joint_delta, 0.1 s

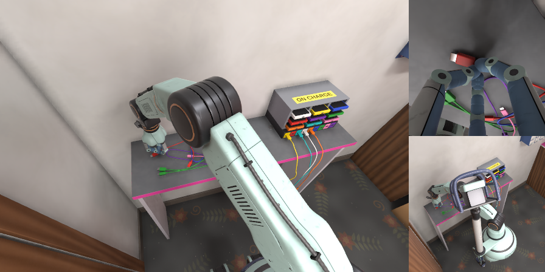R joints -25 49 72 -4 53 106, 545 258 870, -1 0 -100, 18 -98 0, 0, tips 0 -3 144, 12 -1 145, -7 5 145. Torso joints 278. Base. Head -15 50. Camera 47 190 1524, 62 -17 -77, -26 -97 0

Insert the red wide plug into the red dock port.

Rt500508495i495498498m503494498
